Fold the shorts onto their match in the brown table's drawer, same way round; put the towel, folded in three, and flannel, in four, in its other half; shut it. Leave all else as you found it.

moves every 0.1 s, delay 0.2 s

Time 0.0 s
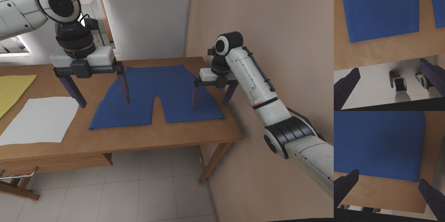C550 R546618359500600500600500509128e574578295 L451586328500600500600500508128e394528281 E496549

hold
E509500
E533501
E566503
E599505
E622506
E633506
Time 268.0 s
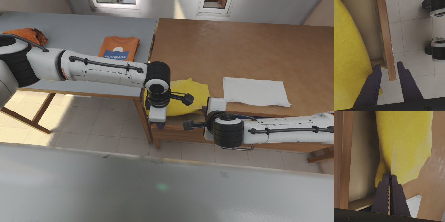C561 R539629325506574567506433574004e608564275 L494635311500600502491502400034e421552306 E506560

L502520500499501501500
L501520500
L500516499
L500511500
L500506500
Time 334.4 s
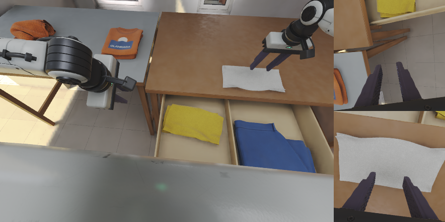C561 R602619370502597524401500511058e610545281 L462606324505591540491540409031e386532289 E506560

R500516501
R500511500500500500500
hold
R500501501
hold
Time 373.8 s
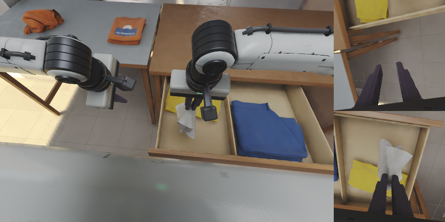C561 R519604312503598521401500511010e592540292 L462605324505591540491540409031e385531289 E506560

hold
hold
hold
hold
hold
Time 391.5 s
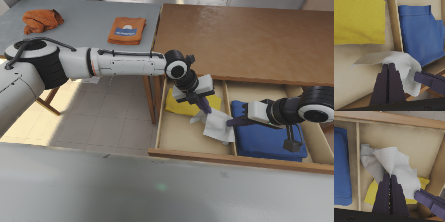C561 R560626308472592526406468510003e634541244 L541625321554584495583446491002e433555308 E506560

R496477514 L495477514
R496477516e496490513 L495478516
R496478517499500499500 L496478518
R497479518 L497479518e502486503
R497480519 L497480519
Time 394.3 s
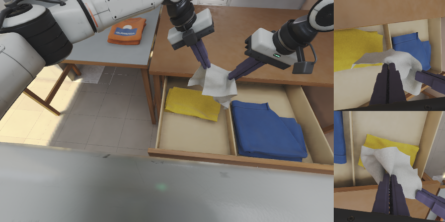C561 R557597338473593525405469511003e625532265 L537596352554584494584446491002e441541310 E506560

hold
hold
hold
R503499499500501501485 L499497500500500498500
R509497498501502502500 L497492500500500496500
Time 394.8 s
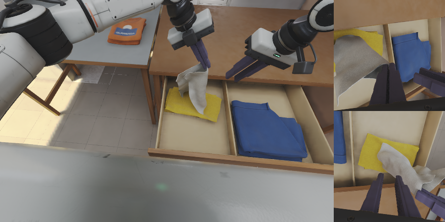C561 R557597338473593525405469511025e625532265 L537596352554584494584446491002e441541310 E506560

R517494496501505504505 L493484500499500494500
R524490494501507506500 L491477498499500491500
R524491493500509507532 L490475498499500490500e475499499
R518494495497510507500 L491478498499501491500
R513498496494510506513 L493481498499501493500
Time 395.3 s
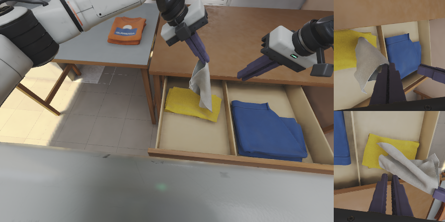C561 R566593336468590530410461520031e631533254 L534587351564577494576436492002e431542310 E506560

R509501497491510506500e500497498 L494485497499500495500
R507502496489510506500 L495486497499500496500
R507502496488510505500 L495488497499500496500
R506503497488510505504 L495489498499500496500
R505502498489510506500 L495489498499500496500
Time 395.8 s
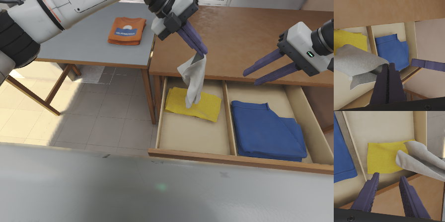C561 R572594334462591520422458546048e631533253 L530579350572569492569428493002e424542309 E506560

R505502497489510506500 L496490498500501497500
R505503497489510506500 L497490498500501496500
R504504497489510506504 L497491498499500496500
R503504498489510506500 L496492498499500496500
R503504498489509505500 L497491497500500496500
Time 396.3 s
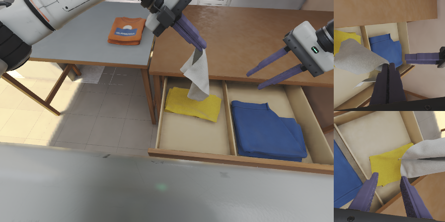C561 R574595332455589510436461566052e630534255 L528574349576565492564424493002e420543308 E506560

R502504498489509505500 L497492497500500496500
R502504497488510506504 L497492498499500497500
R502505498488510506500 L498491498499500497500
R501505498489510506500e498501504 L498491497500500496500
R500505498489510506500 L497492497500500496500
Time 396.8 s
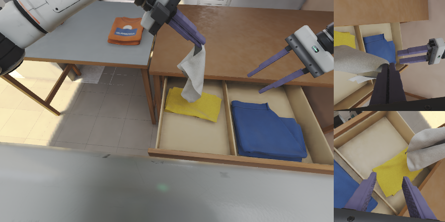C561 R575597331447585500454471584056e628536259 L527569347580560491559420494002e416544306 E506560

R500504498489510506504 L497491497499500496500
R499505498489510506500 L498490497499500496500
R499505499490510506500 L497490497499500496500
R498505499492511506500 L497489497500501496500
R498507498495512507504 L497488497500501496500
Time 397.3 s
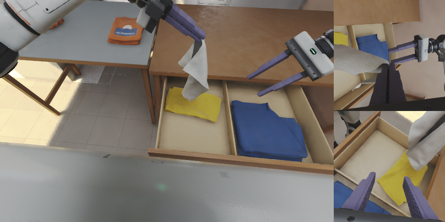C561 R575600330437577494474486595060e627538260 L525564346584554491553416495002e412546305 E506560

R498509497497514507500 L497489496499500496500e492498497
R498510497497514507500 L497489496499500496500e492498497
R497511496498514508500 L497487496500500496500
R496513494498514508503 L498487496500500495500
R496515492498514507500 L498487496499500495500
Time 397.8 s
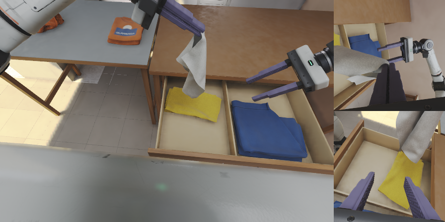C561 R574606328426567508503492600067e631542252 L523556344588546491546411495002e409545303 E506560

R496516492498514507500 L497487496499500496500
R496516492498514508500 L497487496499500496500
R496515493499513507503 L498488496500500496500
R497513494499511505500 L499490497500500496500
R497510495499508504500 L499492498
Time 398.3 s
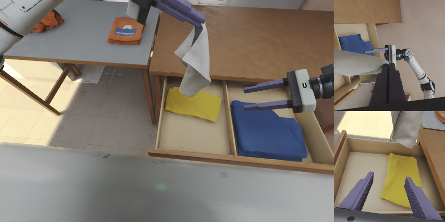C561 R571613325422558524527497596070e635544241 L522550342591540490540408496002e406546302 E506560

R498507496499506503500 L499495498499500498500
R499504498 L500497499
hold
L500500500
hold
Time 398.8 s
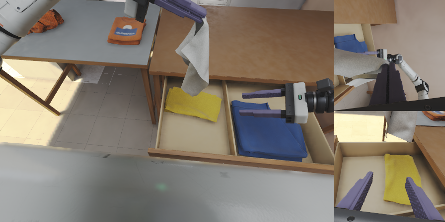C561 R570617323422555530536499593070e635545237 L522548341592537490537407496002e405547301 E506560

hold
hold
hold
hold
hold
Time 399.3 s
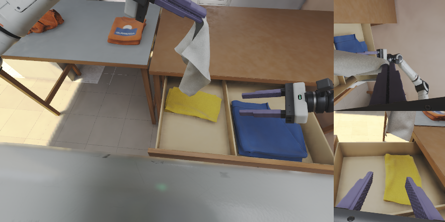C561 R570617323422555530536499593070e635545237 L522548341592537490537407496002e405547301 E506560

hold
hold
hold
hold
hold
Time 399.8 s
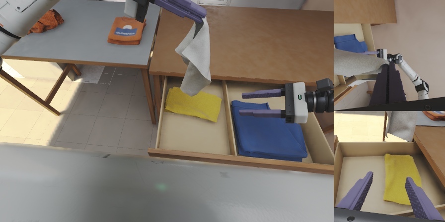C561 R570616323422555530536499593070e635545237 L522548341592537490537407496002e405547301 E506560

hold
hold
hold
hold
hold
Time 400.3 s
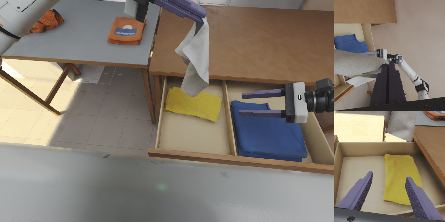C561 R570616323422555530536499593070e635545237 L522548341592537490537407496002e405547301 E506560

hold
hold
hold
hold
hold
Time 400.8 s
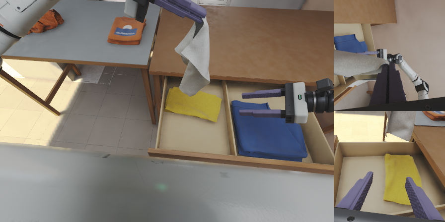C561 R570617323422555530536499593070e635545237 L522548341592537490537407496002e405547301 E506560

hold
hold
hold
hold
hold
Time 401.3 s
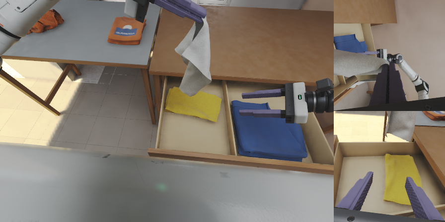C561 R570617323422555530536499593070e635545237 L522548341592537490537407496002e405547301 E506560

hold
hold
hold
hold
hold
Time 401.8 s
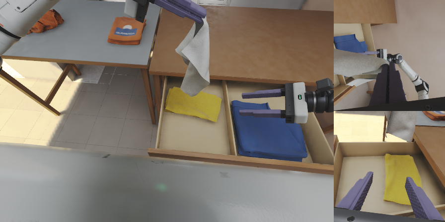C561 R570617323422555530536499593070e635545237 L522548341592537490537407496002e405547301 E506560

hold
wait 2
R494499498501502502497
R487497496501503504488
R478495495502504506500
R471494495503506508480
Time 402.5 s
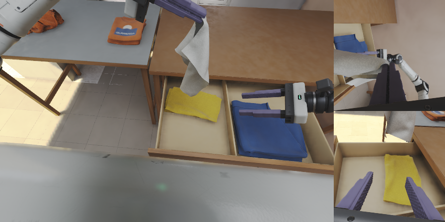C561 R569616322421553532537499593070e636545236 L522548341592537490537407496002e405547301 E506560

R467495498504506509500
R466495501504506508500e497516498
R465497504503505507500e496520500
R466498506503504506496e494523503
R471498508503502505500e493523505
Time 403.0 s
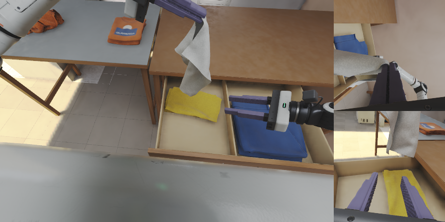C561 R552614321419540543547500588050e635551234 L522548341592537490537407496002e405547301 E506560

R477499507502502504500e493520505
R484500506502502503500e494515503
R489500505e496510502
R495500503
hold
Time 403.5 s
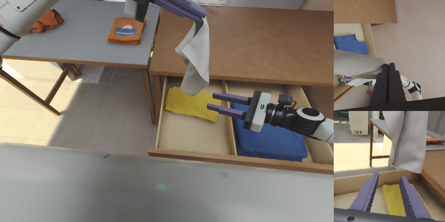C561 R539613325418531548550500586046e631561236 L522548341592537490537407496002e405547301 E506560

hold
hold
hold
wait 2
R496500502501500502500
R492501505502500504497
